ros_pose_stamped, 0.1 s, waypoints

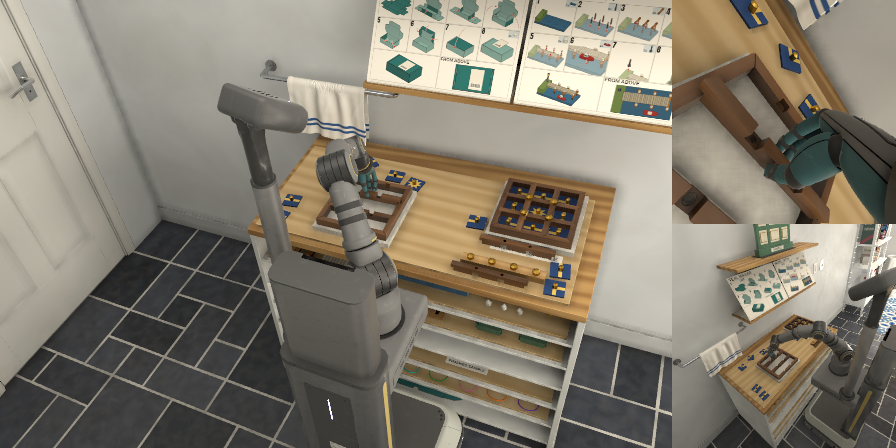R 497 208 64, -25 -13 -96, 97 1 -25, 13, tips 13 27 105, 18 52 106, 3 53 105. Base. Camera -837 -463 1341, 63 38 -68, 43 -90 -11
pose: {position: {x: 0.4967, y: 0.2084, z: 0.0643}, orientation: {x: -0.690, y: -0.710, z: 0.135, w: 0.042}}
gripper: {position: 0.0132}
thumb: {thumb_x: 0.0129, thumb_y: 0.0265, thumb_z: 0.1049}
index: {index_x: 0.0178, index_y: 0.0517, index_z: 0.1058}
middle: {middle_x: 0.0033, middle_y: 0.0528, middle_z: 0.1051}
base: {forward: 0.0000, left: 0.0000, turn_left: 0.000}

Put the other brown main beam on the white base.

pose: {position: {x: 0.4978, y: 0.2085, z: 0.0588}, orientation: {x: -0.689, y: -0.712, z: 0.132, w: 0.040}}
gripper: {position: 0.0000}
thumb: {thumb_x: 0.0142, thumb_y: 0.0303, thumb_z: 0.1040}
index: {index_x: 0.0176, index_y: 0.0486, index_z: 0.1049}
middle: {middle_x: 0.0034, middle_y: 0.0525, middle_z: 0.1041}
base: {forward: 0.0000, left: -0.0004, turn_left: 0.000}
